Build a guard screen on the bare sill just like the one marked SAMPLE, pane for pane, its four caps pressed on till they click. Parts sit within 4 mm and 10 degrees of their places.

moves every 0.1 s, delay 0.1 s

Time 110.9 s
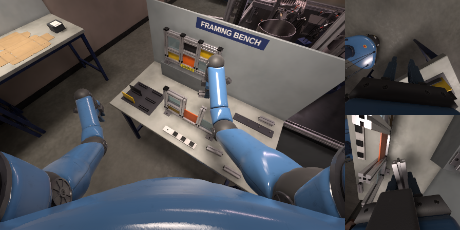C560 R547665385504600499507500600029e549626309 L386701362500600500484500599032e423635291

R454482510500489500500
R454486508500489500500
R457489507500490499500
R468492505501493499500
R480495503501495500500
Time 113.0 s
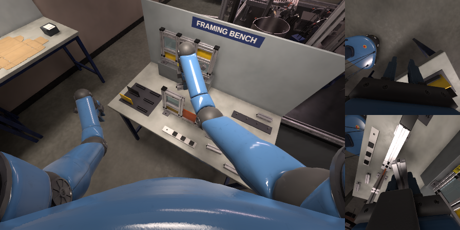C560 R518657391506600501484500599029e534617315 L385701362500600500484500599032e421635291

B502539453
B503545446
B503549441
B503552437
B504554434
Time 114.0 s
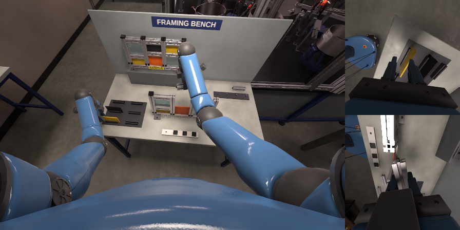C560 R519656391506600501484500599029e536617315 L386701362500600500484500599032e423635292

B503544446
B502539453
B501533461
B501526468
B501518477
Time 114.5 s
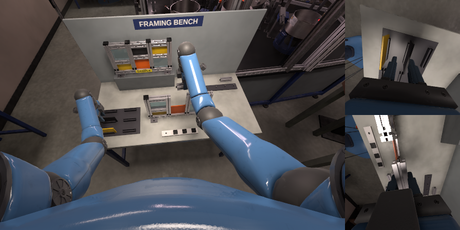C560 R519657391506600501484500599029e536617315 L386702362500600500484500599032e423635291

B500511487
hold
hold
hold
hold
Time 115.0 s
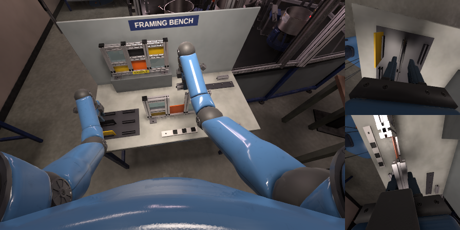C560 R518657391506600501484500599029e535617315 L386701362500600500484500599032e422635291

hold
hold
R488501493 L499504500
R478502486 L500506501500501500500
R476503483500501500500
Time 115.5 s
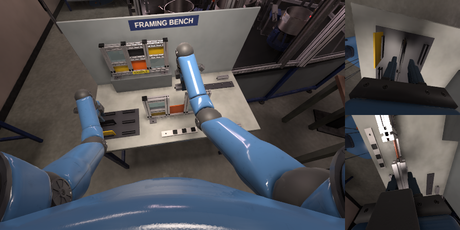C560 R514657388506600501484500599029e533619313 L386703362500600500484500599032e422635292

R478504485 L500500500
R486510490
R496513497
R500510500
hold
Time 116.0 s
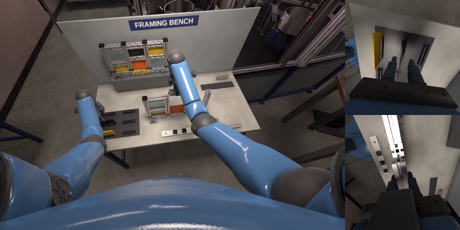C560 R507662384506600501485500599029e531622310 L386703362500600500485500599032e422635292

hold
hold
hold
hold
hold
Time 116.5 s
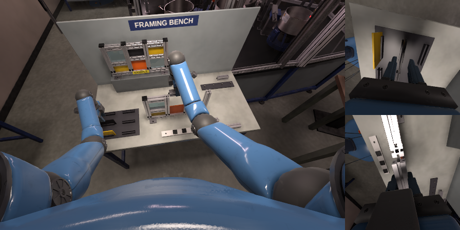C560 R507662384506600501485500599029e531622310 L386703362500600500485500599032e422635292

R501500499 L501500500
hold
hold
hold
R499501499
R499504499
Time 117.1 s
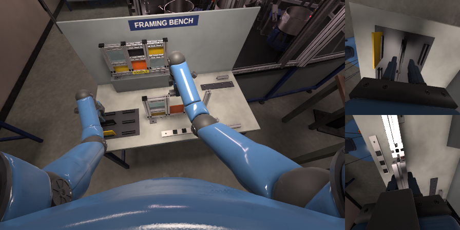C560 R508663383506600501485500599029e531622310 L386703362500600500485500599032e422635292

R499505499
R499504500
R499503500
R498502499499500501500
R498502499499500502500
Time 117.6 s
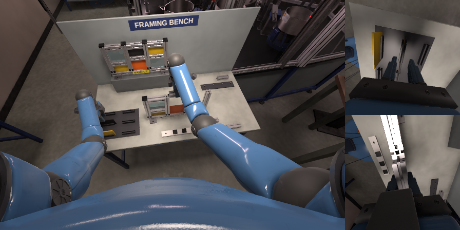C560 R507665383506600501485500599029e531622309 L386703362500600500485500599032e422635292

R500503500500500502500
R501506500500500503500
R502507500500500504500
R502504500
R501501500500500501500
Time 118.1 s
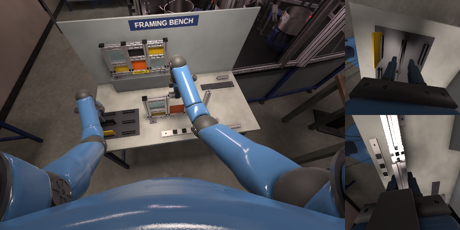C560 R507668383500600500485500599029e533623309 L386703362500600500485500599032e422635292

hold
hold
R500510499 L500509499
R500521499 L500519499
R500528499 L500526500
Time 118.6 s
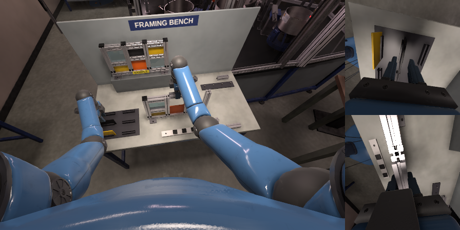C560 R507672383500600500485500599029e533624308 L386706362500600500485500599032e422634293

R500531500 L500528500
R500532500 L500523500
R500530500 L500517500501500501468
R500524499 L499509500
R500518499 L500503499500500500500
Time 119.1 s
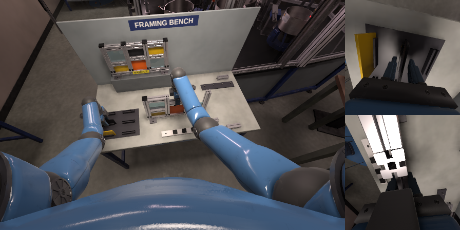C560 R507689383500600499485501599029e533624308 L386719362500600500485500599031e421632295

R500512499
R500508500500500500516
R500503500
L500500500
R500498499
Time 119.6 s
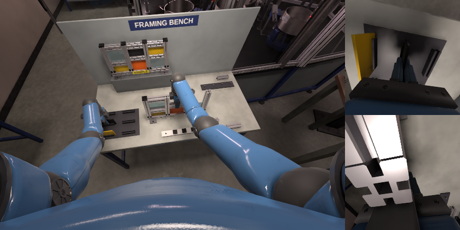C560 R507694383500600500485500599038e533624309 L386719362500600500485500599008e420631296

L500498499
L500489499
R500498500500500500509 L501480500
R500487500 L507479503
R501477499 L516483507
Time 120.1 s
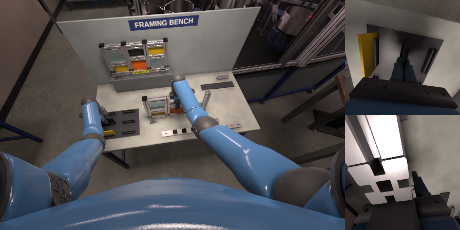C560 R507693383500600500485500599054e533624308 L386713362500600500484500599008e422634293

R503478493502499500500 L528482512
R507484485505499500500 L538478517500500501500
R514493473506499501500 L543476519
R521501463505499501500 L543476519
R528509461504498500500 L543475519
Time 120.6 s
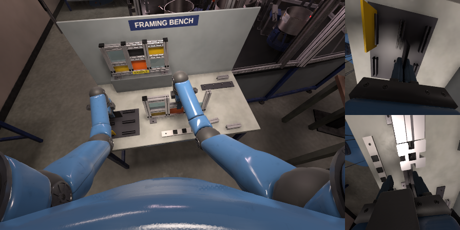C560 R511684374499600507483493598054e539637292 L405702371499600500484500599008e431635295

R533515467 L542473519500501501500
R538519480500498500500 L541473519
R542520494499498500500 L541473520499500500500
R545520505498498499500 L542473519
R546520512497498499500 L542472518500500500500
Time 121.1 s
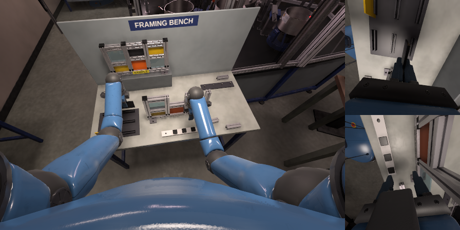C560 R532693364498600509480491598054e548644281 L428687382497600500485500599008e440630304

R546519514496498499500 L542472516
R546518513496498499500 L542471513500500500500
R547519509497498499500 L543471510
R546520504497498499500 L544472508500500501500
R541519498498498499500 L545473506
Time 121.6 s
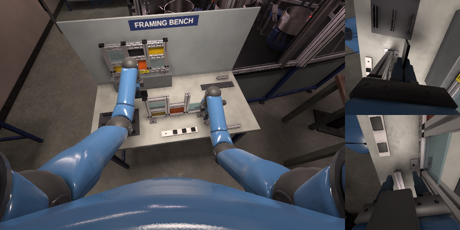C560 R558705370499600502476498597054e556640290 L452672389496600500485500599008e451623311

R534518494 L546475503
R521515494500499499500 L547477499
R509512496 L548479496
R502506498 L549482494499500500500
L550486492
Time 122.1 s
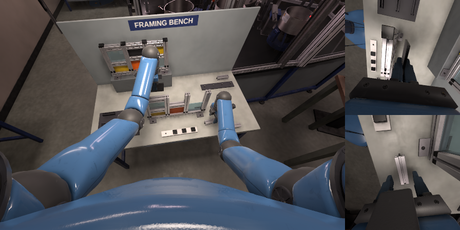C560 R570713368500600500474500596054e560640290 L478659390495600500485500599008e464617314

L550489489500500500500
R500500500 L549491488
L542494489500500500500
L532499491
L517507495
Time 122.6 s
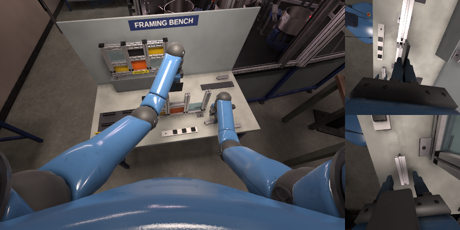C560 R570713368500600500474500597054e559640290 L504654384495600499485500599008e476613313

L505512498
L500509500
L500503501
L500500500
hold
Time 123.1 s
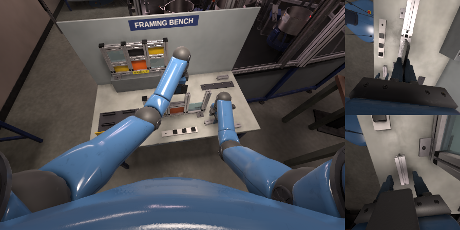C560 R570713368500600500474500597054e560640290 L507658383495600499485500599008e477614312

hold
hold
L499502499500500501500
L499504499
L500505499
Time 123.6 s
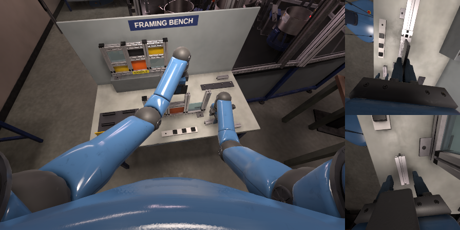C560 R570713368500600500474500597054e560640290 L507659383494600499485500599008e477614312

L500504500
L502503500
L503501500
L502502500500500499500
L500504500500500498500
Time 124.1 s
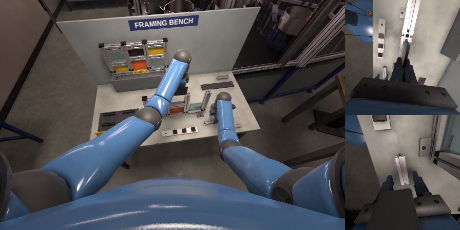C560 R570713368500600500474500597054e560640290 L508661383494600499485500599008e477614312

L498507499501500497500
L497507499501500496500
L498504499
L499501500
hold
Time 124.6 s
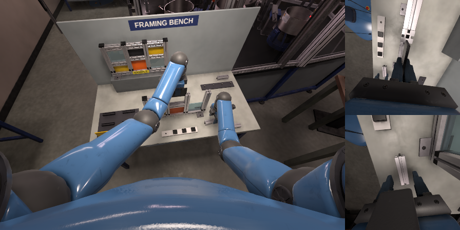C560 R570713368500600500474500597054e560640290 L507664383499600500485500599008e476616311

hold
R500511500 L500511499
R499522500 L500523499
R499524501 L500530500
R500520501500500500464 L500531500
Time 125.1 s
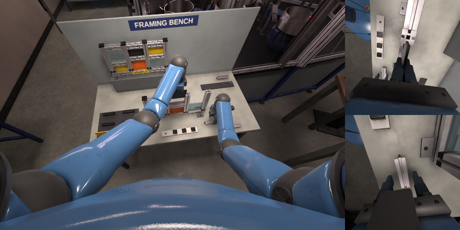C560 R570720368500600500474500597054e560639292 L507671383499600500485500599008e475617311

R500512500 L500528500
R500505500 L500522500
R500501499 L500514499
L500508499500500500518
hold
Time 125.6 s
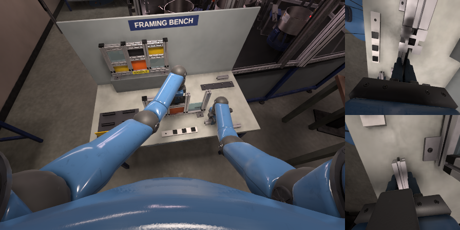C560 R570725368500600500474500597030e560638294 L507683383499600499485500599008e475617311

L500500500
hold
R500498500
R500489500
R499478499 L500496499
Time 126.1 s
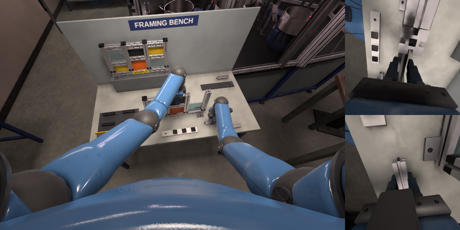C560 R570724368500600500474500597029e560639293 L507684383499600499485501599026e475617311

R493471500 L499485499
R485467501501501500500 L499472499501501500506
R475464502502501500500 L497464500
R468463503504501500500 L493463502500502500500
R465463502505501500500 L481467506499504500500
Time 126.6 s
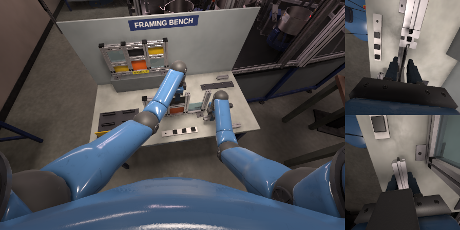C560 R562706369500600503475497597029e556642287 L506671384499600500486499599032e474618311

R464462501505501501500 L469474509499505500500
R465462501505501501500 L458483511500506500500
R466461500506501500500 L451491512500506500500
R467460499505502500500 L448497510500506500500
R468459499504502500500 L447500508500506500500
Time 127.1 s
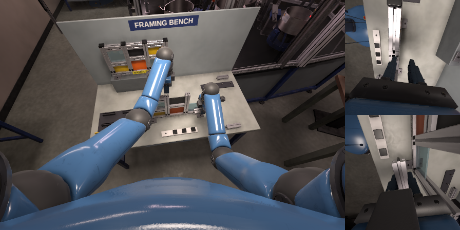C560 R543685369500599514477487596029e550644283 L485660389499600500497500600032e463618314

R469459502503502500500 L447504506500506500500
R469461505501502500500 L448507504500506500500
R466465512499502500500 L448510501500506500500
R463471518497502499500 L449512498500506500500
R462479523494503498500 L449514495500506500500
